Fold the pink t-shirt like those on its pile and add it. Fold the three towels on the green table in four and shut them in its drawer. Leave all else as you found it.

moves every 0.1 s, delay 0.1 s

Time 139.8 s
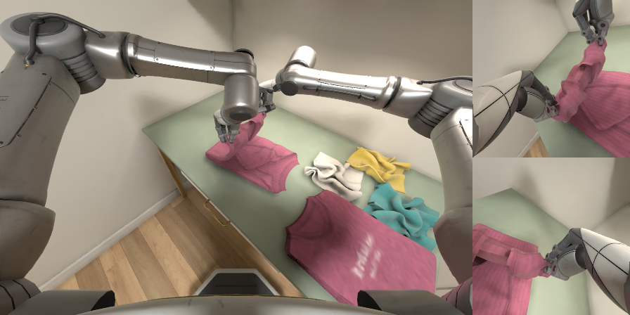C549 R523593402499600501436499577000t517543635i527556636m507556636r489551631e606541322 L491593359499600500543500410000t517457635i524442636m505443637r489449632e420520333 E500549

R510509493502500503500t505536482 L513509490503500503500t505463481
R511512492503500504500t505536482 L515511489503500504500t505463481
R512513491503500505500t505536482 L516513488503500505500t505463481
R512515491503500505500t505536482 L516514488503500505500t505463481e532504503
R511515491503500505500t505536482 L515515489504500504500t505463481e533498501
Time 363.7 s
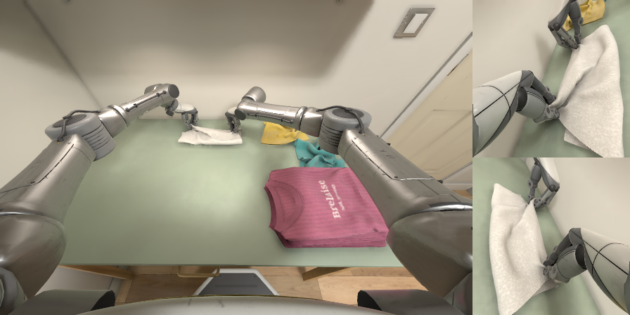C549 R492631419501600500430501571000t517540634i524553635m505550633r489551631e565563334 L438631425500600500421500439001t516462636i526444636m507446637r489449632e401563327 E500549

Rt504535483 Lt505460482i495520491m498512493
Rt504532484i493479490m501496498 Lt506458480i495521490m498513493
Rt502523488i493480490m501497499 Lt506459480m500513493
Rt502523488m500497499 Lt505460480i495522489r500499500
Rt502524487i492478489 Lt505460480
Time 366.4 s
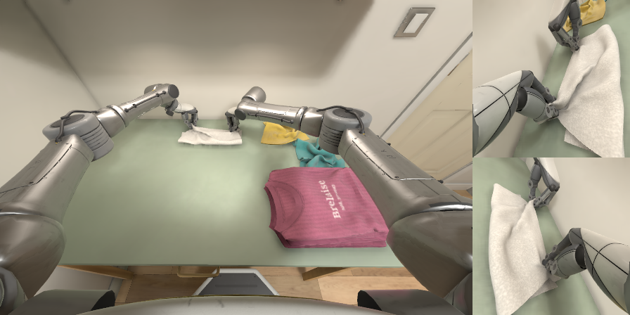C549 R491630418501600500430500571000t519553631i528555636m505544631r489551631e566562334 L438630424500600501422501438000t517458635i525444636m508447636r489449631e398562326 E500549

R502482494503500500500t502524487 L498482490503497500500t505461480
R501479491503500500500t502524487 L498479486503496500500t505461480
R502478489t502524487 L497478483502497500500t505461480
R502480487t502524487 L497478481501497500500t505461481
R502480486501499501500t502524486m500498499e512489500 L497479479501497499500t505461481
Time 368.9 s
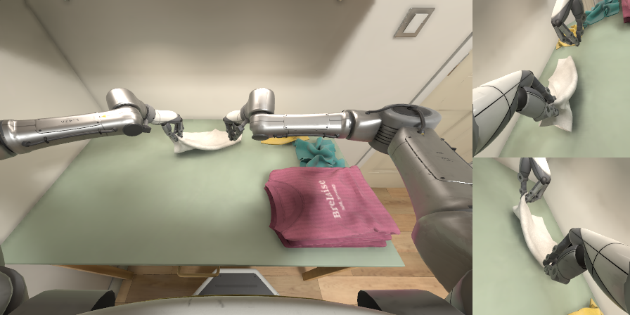C549 R492610381501600507429496571000t518544632i526555636m506553635r489555631e593557328 L434611381500600507429505429000t517457635i526444636m508447637r489449631e358547295 E500549

Lt505461480
Rt500501500i500499500 L501499500t505461480
Lt505461481
Ri499499500 Lt505461481
Rt500501500 Lt505461480
Lt505461480
R500500500i500501500 Lt505461480
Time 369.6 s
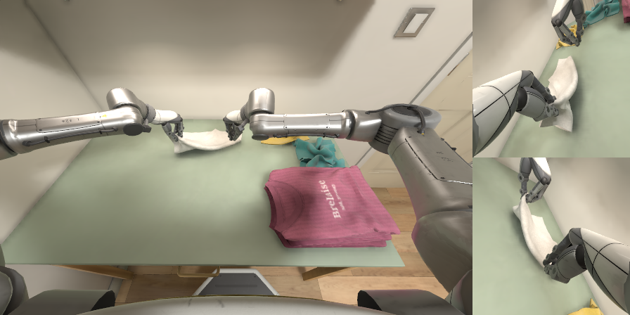C549 R492610381501600507429496571000t518544632i525555636m506554635r489555631e593557328 L434611381500600507429505429000t517457635i526444636m508447637r489449631e358547295 E500549

R497500505501498500500t499496501i501507502m501506501r500506501 Lt505461481
R493500511501497500500t498486501i502514502m501516501r500515501 Lt505461481
R489499518501496500500t497480501i502521501m500521501r500520501 Lt505461480
R486500523501495500500t497483500i500518500m500514499r500513499 Lt505461480
R485501526501493500500i499513499m500510500r500509499 Lt505461480
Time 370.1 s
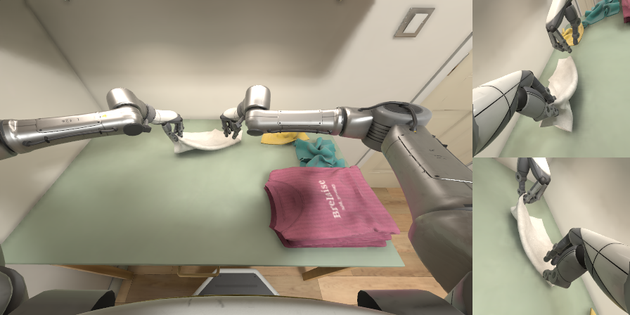C549 R488611389501600507425496566029t515527633i527572638m506573636r489574632e587556331 L434611381500600507429505429000t517457635i526444636m508447637r489449631e358547295 E500549

R484502527501493499500t499497500i499506498m500505500r500505499 Lt505461480
R484502526502493499500t500500501i499501498 Lt505461480
R484503524502493500500 Lt505461481
R485503523502493500500 Lt505461481
R485505523502493500500 Lt505461480
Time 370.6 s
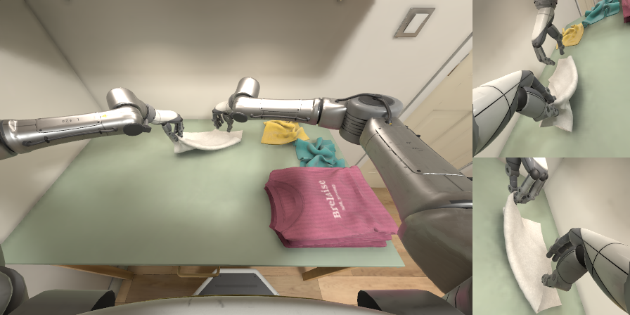C549 R479613402501600509417496556037t514524634i525577635m506578636r489579631e573554335 L434611381500600507429505429000t517457635i526444636m508447637r489449631e358547295 E500549

R485510524500492499500 Lt505461480
R485515523498492499500 Lt505461480
R487520519497492498500 Lt505461480
R490524514497493498500 Lt505461480
R495525507497495500500 Lt505461480
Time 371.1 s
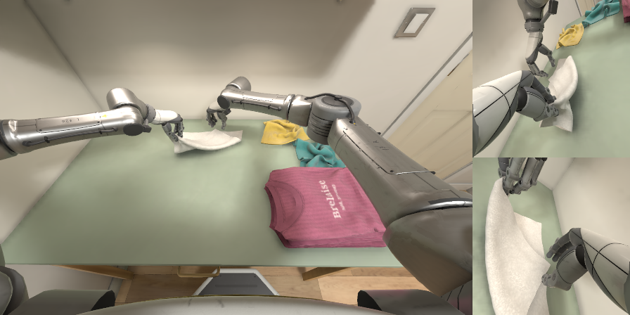C549 R472623414503600504410501543037t514524634i525577635m506578636r489579631e550557336 L434611381500600507429505429000t517457635i526444636m508447637r489449631e358547295 E500549

R500523502498497501500 Lt505461480
R502518500499499501500 Lt505461480
R502513499 Lt505461480
R501506498500500500500 Lt505461480
Ri500501500 Lt505461480
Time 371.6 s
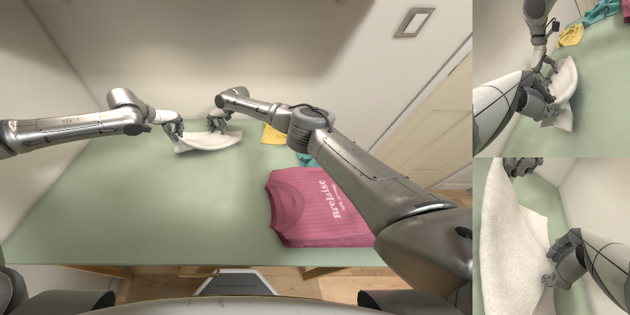C549 R471631415501600502409500541037t514524634i525577635m506577635r489579631e542562334 L434611381500600507429505429000t517457635i526444636m508447637r489449631e358547295 E500549

Lt505461480
Lt505461480
Lt505461480
Ri500502501 Lt505461480
Rt500502500i500500501m500499500r500498500 Lt505461480
Rt501505500i500496500m500495500r500495500 Lt505461480
Ri500495500 Lt505461481
Rt501505500i500494500m500495500r500495500 Lt505461480
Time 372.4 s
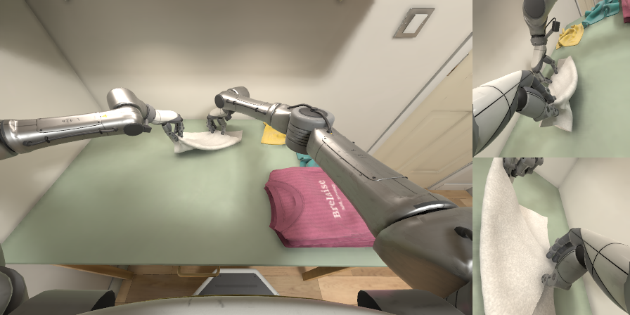C549 R471631415501600502409500541034t514525634i525576636m506575635r489575631e542562334 L434611382500600507429505429000t517457635i526444636m508447637r489449631e358547295 E500549

Rt501505500m500495500r500495500 Lt505461480
Rt501505500i500493500m500495500r500495500 Lt505461480
Rt501506500i500498500m500494500r500495500 Lt505461480
Rt501506499i500499499m500494499r500495500 Lt505461480
Rt501506499m500494499r500495500 Lt505461480
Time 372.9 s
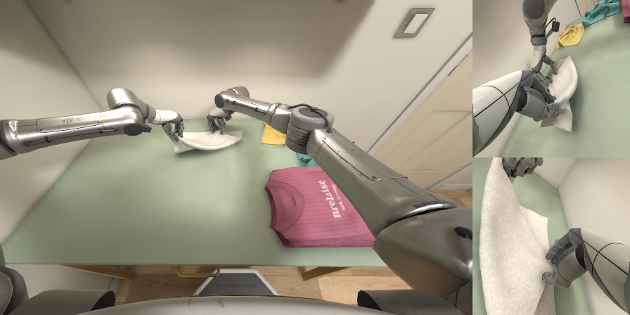C549 R471631415501600502409500541025t515529635i525573636m507569636r489567631e542562334 L434611382500600507429505429000t517457635i526444636m508447637r489449631e358547295 E500549

Rt501506499m500494499r500495500 Lt505461480
Rt501505500m500494500r500495500 Lt505461480
Ri499500500m500494500r500495500 Lt505461481
Rt501505500m500494499r500495500 Lt505461481
Rt501507500m500498499r500495500 Lt505461480
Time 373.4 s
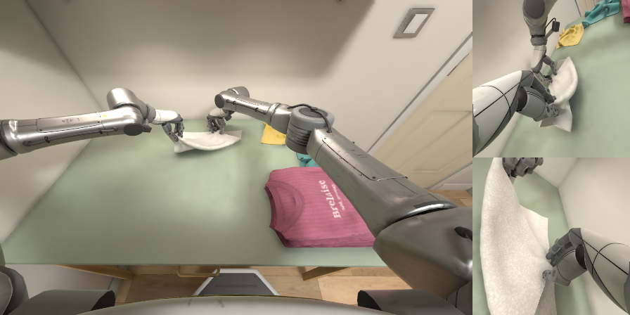C548 R471631415501600502409500541020t515532635i525573635m507564636r489559631e542562334 L434611382500600507429505429000t517457635i526444636m508447637r489449631e358547295 E500549

Rr500495500 Lt505461480
Rt501504499m500498499r500503500 Lt505461480
Rt502517494i500492498m499493498 Lt505461480
Rt503530488i499484496m499489496 Lt505461480
Rt504536484i498480494m499487495 Lt505461480
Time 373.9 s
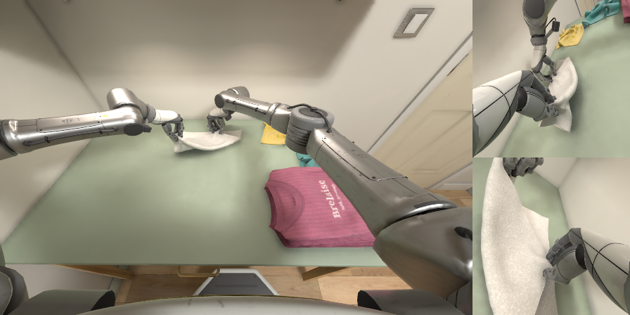C549 R471631415501600502409501541010t517540633i524570635m506561635r489560631e542562334 L434611382500600507429505429000t517457635i526444636m508447637r489449631e358547295 E500549

Rt503528486 Lt505461480
Rt503526487 Lt505461480
Rt503527487 Lt505461480
Rt503527487i499487495m499488495r500499500 Lt505461480
Rt503527487 Lt505461480
Rt503527487i499486495m500487495 Lt505461480
Rt503527487r500499500 Lt505461480
Rt503527486 Lt505461480
Rt503527486m499486494r500499500 Lt505461480
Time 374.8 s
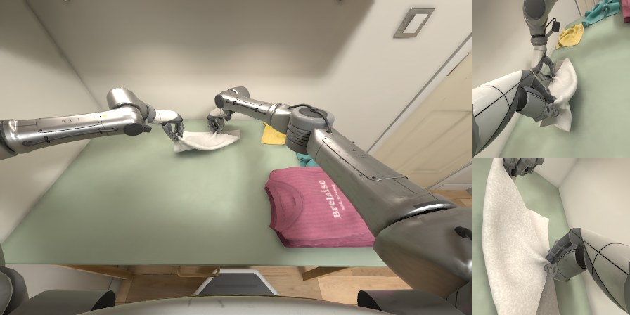C549 R471631415501600502409500541001t518546632i525565634m507561636r489559631e542562334 L434611382500600507429505429000t517457635i526444636m508447637r489449631e358547295 E500549

Rt503527486i498485495 Lt505461480
Rt503527486 Lt505461480
Rt503528486 Lt505461480
Rt503528486i498485494r500499500 Lt505461480
Rt503528485 Lt505461480
Rt503529485 Lt505461480
Rt503529485 Lt505461480
Rt503529485 Lt505461480
Rt503529485 Lt505461480
Rt503528485 Lt505461480
Rt503528485 Lt505461480
Rt503529485 Lt505461480
Rt503529485 Lt505461480
Rt503528485 Lt505461480
Rt503528485 Lt505461480
Rt503528485 Lt505461480
R502498497t503528485 Lt505461480
R502495496500501500500t503528486 Lt505461480
R502490496501503501500t503528486e511493503 Lt505461480
R504485495502504501500t503529486 Lt505461480
